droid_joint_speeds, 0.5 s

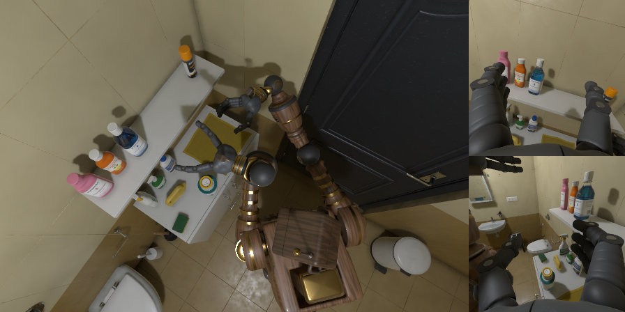R joints 106 -19 25 -83 95 -142, 547 195 1411, -45 89 -5, 89 45 3, 83, tips 0 -52 145, 23 50 147, 0 50 147, -23 50 147. L joints 107 -16 97 -73 -101 78, 411 333 1571, 57 82 2, 81 -56 15, 126, tips 0 76 145, 23 -74 147, 0 -74 147, -23 -74 147. Torso joints 598. Camera 124 227 2275, 31 -2 -95, -22 -97 -5

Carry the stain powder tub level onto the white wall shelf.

[0.00, 0.00, -0.01, 0.00, 0.00, -0.01, 0.33, 0.000, 0.000, 0.000, 0.000, 0.000, 0.000, 0.000, 0.000, 0.000, 0.000, 0.000, 0.000, -0.01, -0.01, 0.02, -0.01, 0.00, -0.01, 0.00, 0.000, 0.000, 0.000, 0.000, 0.000, 0.000, 0.000, 0.000, 0.000, 0.000, 0.000, 0.000, -0.091]
